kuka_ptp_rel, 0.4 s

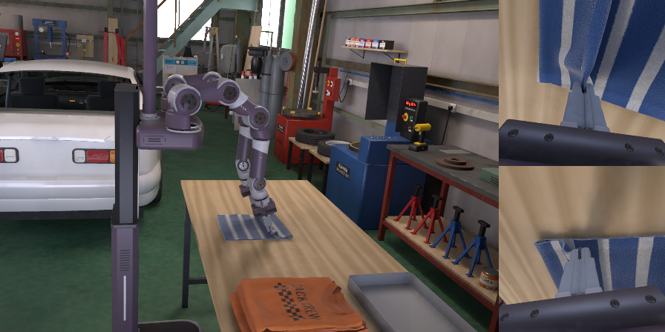R joints -11 78 35 68 -1 -22 -78, 448 -115 874, 34 7 -94, -94 2 -34, 3. L joints -9 80 31 72 0 -23 98, 449 129 875, 34 -5 -94, -94 0 -34, 4. Torso joints 995. Base. Camera -103 -1874 1654, 24 93 -27, 97 -22 7

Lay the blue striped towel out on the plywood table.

R: PTP_REL {A1 -0.60, A2 4.34, A3 0.53, A4 -2.51, A5 0.56, A6 -2.35, A7 0.04}
R: GRIP(0.2)
L: PTP_REL {A1 -0.57, A2 4.30, A3 0.63, A4 -2.61, A5 0.43, A6 -2.31, A7 0.15}
L: GRIP(2.6)
